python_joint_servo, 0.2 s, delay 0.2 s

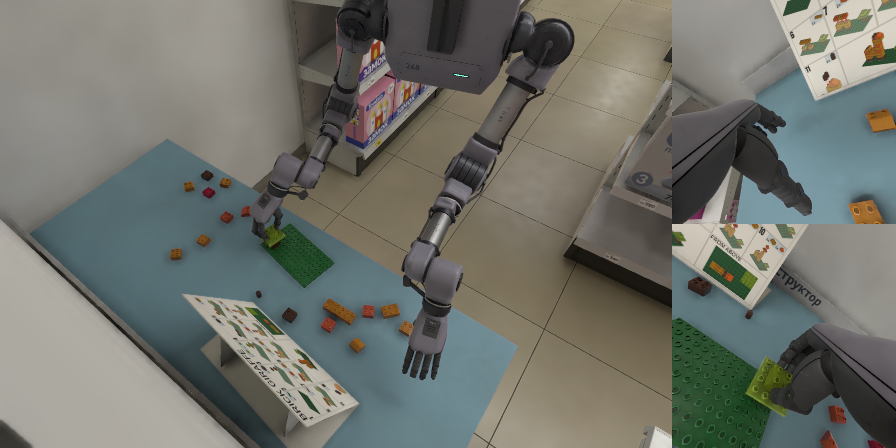R joints -14 14 104 -8 -56 34, 406 -386 79, 3 -3 -100, 91 -42 4, 26, tips 14 25 124, 22 66 126, 5 66 125, -12 43 56, -28 40 51. L joints 24 -15 66 -18 -54 8, 621 140 103, 0 0 -100, -100 0 0, 96, tips 15 12 123, 26 -105 124, 5 -106 125, -16 -106 122, -40 -102 103. Torso joints 548. Base. Camera 1046 139 1121, -56 -26 -79, -38 93 -4
right.servo_j([-0.246, 0.236, 1.817, -0.147, -0.981, 0.600])
right.gripper.move(0.026)
right.move_thumb(0.014, 0.025, 0.124)
right.move_index(0.022, 0.066, 0.126)
right.move_middle(0.005, 0.066, 0.125)
right.move_ring(-0.012, 0.043, 0.056)
right.move_little(-0.028, 0.040, 0.051)
left.servo_j([0.422, -0.264, 1.143, -0.321, -0.937, 0.135])
left.gripper.move(0.096)
left.move_thumb(0.015, 0.012, 0.123)
left.move_index(0.026, -0.105, 0.124)
left.move_middle(0.005, -0.106, 0.125)
left.move_ring(-0.016, -0.106, 0.122)
left.move_little(-0.040, -0.102, 0.103)
torso.move(0.548)
base.move(0.000, 0.000, 0.000)

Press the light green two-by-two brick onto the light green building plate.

right.servo_j([-0.247, 0.229, 1.788, -0.158, -0.950, 0.605])
right.gripper.move(0.011)
right.move_thumb(0.018, 0.053, 0.114)
right.move_index(0.021, 0.050, 0.121)
right.move_middle(0.005, 0.053, 0.120)
right.move_ring(-0.012, 0.042, 0.056)
right.move_little(-0.027, 0.040, 0.051)
left.servo_j([0.422, -0.263, 1.145, -0.320, -0.938, 0.134])
